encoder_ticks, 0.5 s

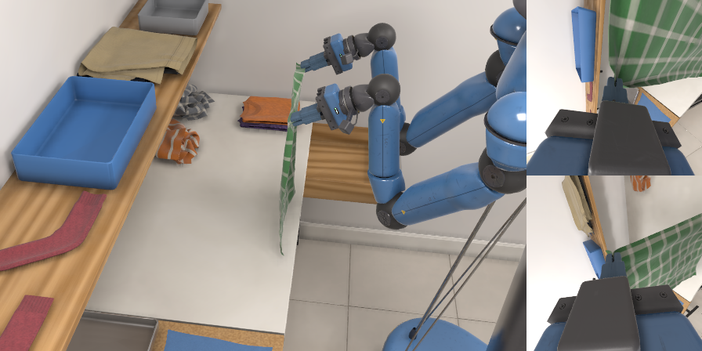R joints 5 34 134 14 -106 87, 608 -211 1228, 87 16 -46, -45 -8 -89, 2. L joints -31 35 135 -35 -110 -84, 559 71 1236, 88 10 -47, -47 -5 -88, 2. Torso joints 646. Base. Camera 263 1355 2083, 22 -76 -62, -95 -30 2
2108,2430,3577,2210,845,3033,2,1700,2446,3586,1654,796,1096,2,646,0,0,2048

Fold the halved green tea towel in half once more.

2139,2374,3682,2245,800,3043,0,1601,2404,3642,1506,777,1106,0,646,0,0,2048
